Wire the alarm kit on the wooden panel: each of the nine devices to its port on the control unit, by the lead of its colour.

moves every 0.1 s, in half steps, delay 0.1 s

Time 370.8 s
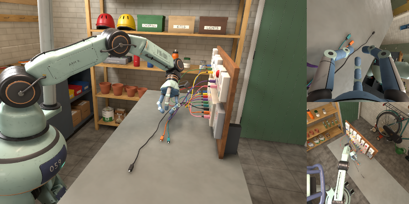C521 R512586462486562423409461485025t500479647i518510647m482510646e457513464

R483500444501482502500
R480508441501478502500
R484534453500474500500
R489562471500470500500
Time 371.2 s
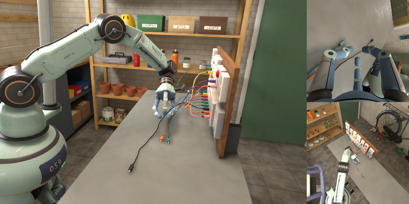C521 R509589451499562421413461471025t500479647i518510647m482510646e453501459

R494574487498474501500
R497568495500480500500
R499556498500486500500
R499544498500490500500
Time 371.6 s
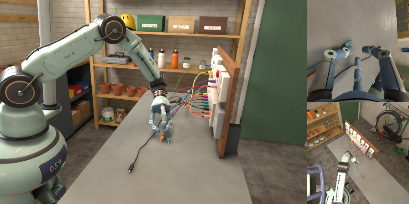C521 R509604449511561422419460458025t500479647i518510647m482510646e454504460

R498534501
R500522500
R500512500
hold
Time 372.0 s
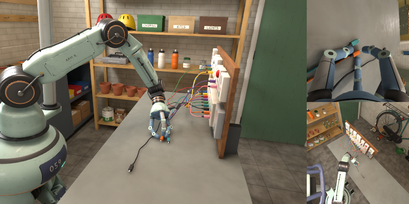C521 R509609449513561422420460456025t500480647i518510647m482510646e455507461

hold
hold
hold
R500502500t500505500i495497500m504498500
R498504501
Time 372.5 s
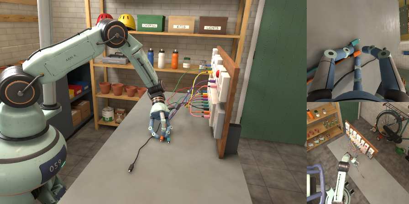C521 R509609449513561422420460456023t500481646i517510647m482510646e455507462

R498504501t500505500i495497499m504498500
R500504500t500505500i495497499m504498500
R500504500t500502500i495497500m502499500
R499504498t500499500m499500500
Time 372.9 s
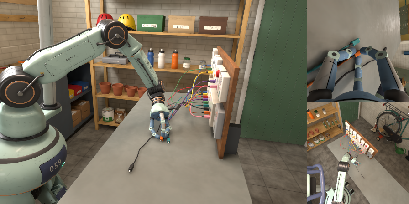C521 R509610449513561422420460456012t500487646i511506646m486509647e455508462

R499504498i496498500
Ri495497500
Rt500498501i495497500m499499500
Ri495497500
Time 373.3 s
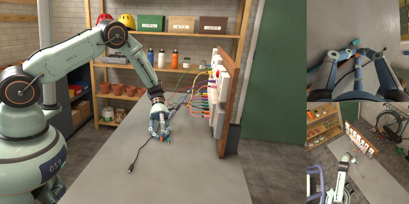C521 R509610449513561422419460456009t500487646i506503647m486510646e455508462

Ri495497499
Rt500502500i495498497m503497499
Rt500505498i492496494m507494496
hold
Rt500505498i490495494m508494496
Rt500506498i489494494m508494496
Rt500506497i488494493m509493495
hold
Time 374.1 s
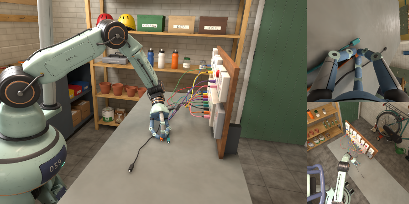C521 R508610449513561422420460456006t500488646i505502647m488509646e455508462

Rt500507496i488493492m510493494
hold
R500500500
R500488500
R501470502
R501452502t500505498i492496496m508494496
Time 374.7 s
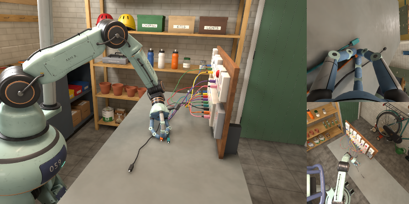C521 R508608449513561422420460456002t500488645i500499644m488509645e454506461

R500438500501498502500t500502500i499500500m502497499
R497426507500492500500t500503499i498499499m503497499
R493418515500486500500t500503501i504503503m500498502
R494446512500490500500m501498502
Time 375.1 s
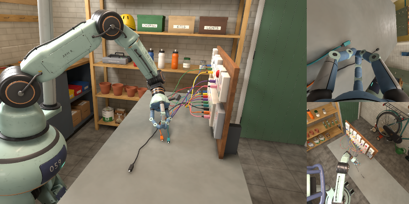C521 R508594450516562423422460452001t500488646i499500644m490508645e448495458

R498482504500496500500t500505500m502497500
Rt500506499m505496499
Rt500507499m506496499
hold
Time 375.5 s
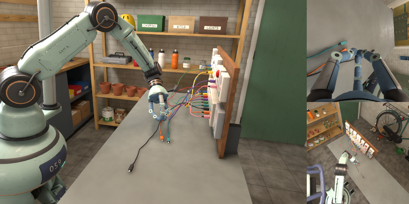C521 R508589451519562424423460449001t500490648i502503646m489506648e446493458

R500502500t500494499i511504500m497502499
R502508496500504500500t500488499i515506500m492505499
R505520494500508500500t500488499m492505499
R507534495500512500500
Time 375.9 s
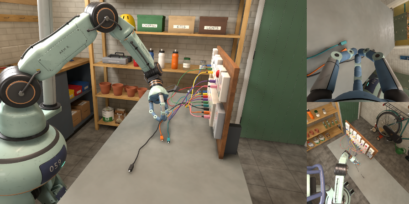C521 R508590450517562423422460451014t500484647i512507646m487508647e448495458

R503546498500518500500
R500554497500520500500
R500556497500520500500
R502550499500516500500
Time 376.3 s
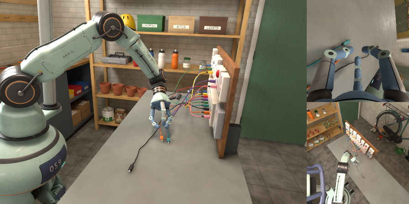C521 R508601450506562421417460462025t500479647i518510647m482510647e454505461

R500540497500508500500
R499530498
R500520500
R500510500
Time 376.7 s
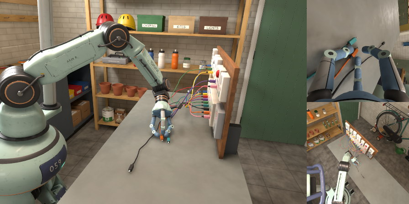C521 R508609450502561421415460467025t500479647i518510647m482510647e457511462

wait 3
R499502498500500500500
hold
hold
R498502501502500499500t500504501i495497500m505497500
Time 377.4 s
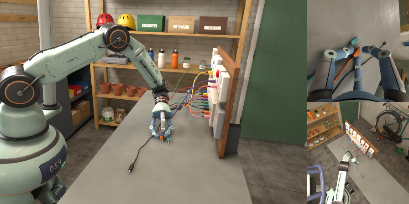C521 R508609450503561421414461467024t500480646i518510647m482510647e457511462

R498504501500500497500
R498504501500500497500t500505500m505497499
R497504500500500497500t500506500i495497500m506497500
R499504498500500497500t500501500i495497500m501499500
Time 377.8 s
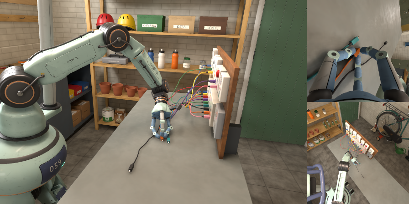C521 R508610450504562421413463466013t500486647i513507647m487508647e457510462

R499504498i495497500
R499504498499500498500i494497500
Ri494497499
Ri494497499
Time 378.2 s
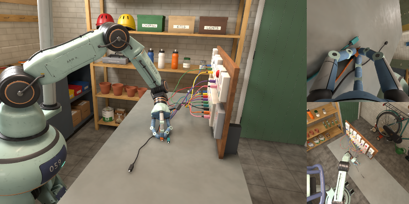C521 R508610450505561421413464467008t500487646i507504647m488509647e457511462

Ri494497499
Rt500502499i497498498m503496498
Rt500506498i493496495m507494496
Rt500509496i489494492m512491493
Rt500509496i488493492
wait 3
R500488500
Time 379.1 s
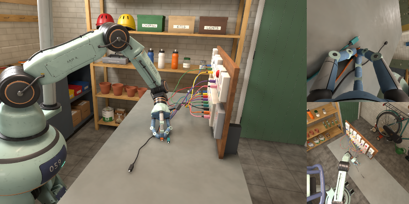C521 R508610450505561421413464467005t500488646i505503647m489508647e457511462

R500470500
R500450500t500507497i492496495m509493495
R501438502t500506497i494497496m508494495
R499426506500494500500
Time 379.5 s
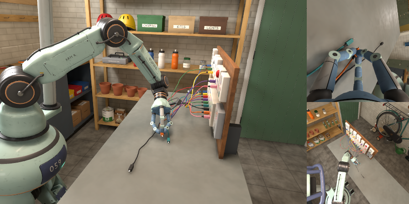C521 R508601450505562421413464466003t500487647i502501645m489508647e454504460

R493412515501486502500
R485408530501478502500m508494496
R479406547498470501500
R476408563498464501500
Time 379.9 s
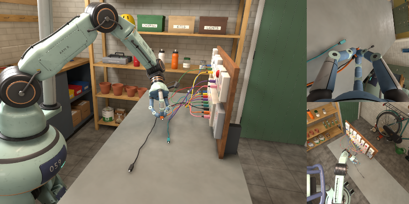C521 R506581456518562423420464452003t500487646i502501645m489508647e443490459

R480416573498462501500
R499424579498462501500
R523432582498460501500
R543442579500458503500m509493495
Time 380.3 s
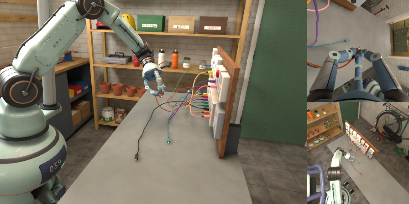C521 R506563473539561431438463431003t500487646i502501645m489508647e432481460

R557448577500456503500t500508496i493496495m510493494
R568452577500454500500i492495495m511492493
R575460572500456500500t500509496i491495495m512492493
R580466569500456500500
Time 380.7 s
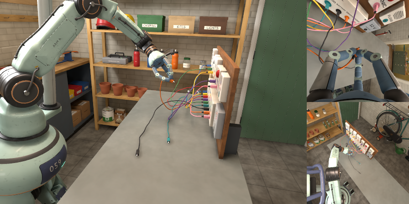C521 R520552490558562447464461415003t500487646i502501645m489508647e432482462

R586470567500456500500
R589476560500460500500
R592484555501462502500
R590496542501468502500
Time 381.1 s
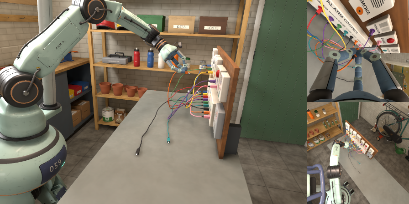C521 R539547505571562466491461408003t500487647i502501645m490508647e437488465

R583510525500474500500
R569522508500480500500
R555528495502484499500
R542526490
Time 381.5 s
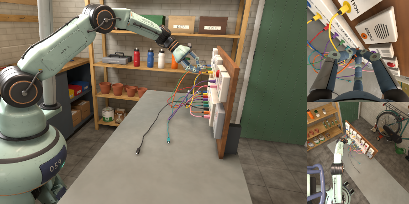C521 R555550508575562478506460408002t500487647i502501645m490508647e444496465

R530520491t500508496i493497495m509492494
R517512496t500506497i495497497m507493496
R504504499500498500500
hold
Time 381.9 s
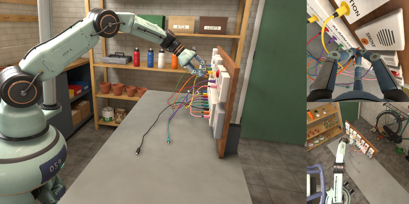C521 R559553507576562479507461408003t500487647i502501645m489508647e446498465

Rt500507497
hold
hold
R510500498499502491500
R520500493496502483500
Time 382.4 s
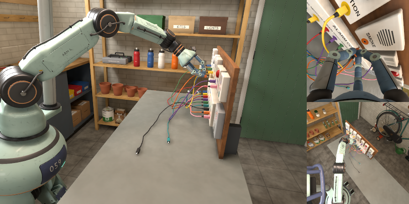C521 R559552507576562479507461408003t500487647i502501645m489508647e446498465

R523500494496502483500
R521500495496502488500
R517498496
R512500496500500497500
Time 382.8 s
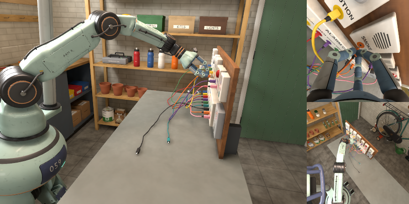C521 R564552506581553476501458409003t500487647i502501645m489508647e448501466

R509500499
R507500500
Rm509493495
Rt500508496i494497496m510492494
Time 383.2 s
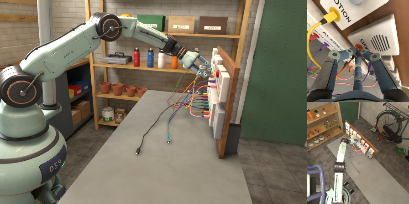C521 R565552506582552477501458409003t500487647i502500645m489507647e449502466

Rt500509495i493497495m511492493
Rt500510495i493496495
hold
R506502498t500509496
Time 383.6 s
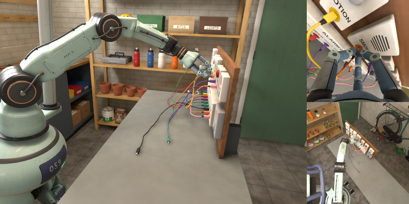C521 R565552506582552477501458409002t500487646i502500645m489507647e449502466

R509504496
R512506496
R512506496
R512506496
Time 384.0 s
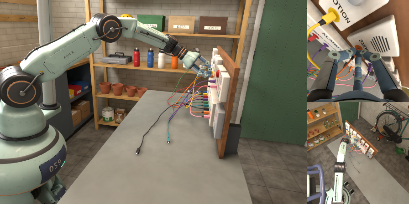C521 R566552505582552477501458409002t500487646i500500644m489507646e449503466

Ri495497498
hold
Ri497499499
Ri495498496
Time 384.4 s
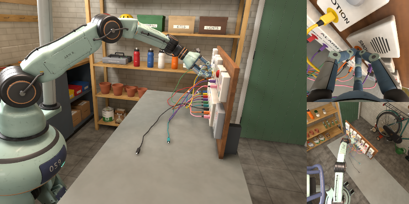C521 R567553505582552476501458409000t500489646i499499643m491506646e450504466

Rm510493494
Rt500503501i505503503m502498501
R502500499
Rt500505500m503497500
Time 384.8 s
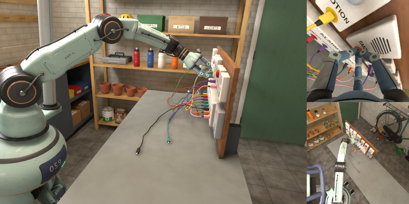C521 R568553505582552477501458409001t500488648i501501645m490507648e450504466

Rt500507499m505495499
R500500500t500507499m506495499
Rt500506497i498498499m506495496
Rt500507496i497497498m508495495
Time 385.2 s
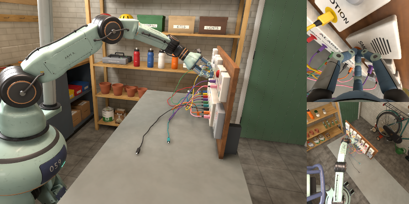C521 R568553505582552477501458409000t500491649i503503646m491505649e450504466

Rt500507496
Rt500507497m508496496
Rt500503498i501499500m505498497
Rt500495499i509504501m497502499
Rt500488499i515508501m492505499
Rt500488499i515508501m491505499
hold
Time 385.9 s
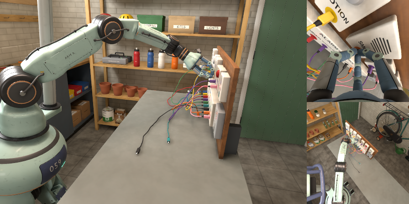C521 R568553505582552477501458409013t500484647i511507646m487507647e450504466

Rt500497500i507504501
Ri507503502
Rt500501500m500501500
Ri507503503
R500500500i508503503
R497498500
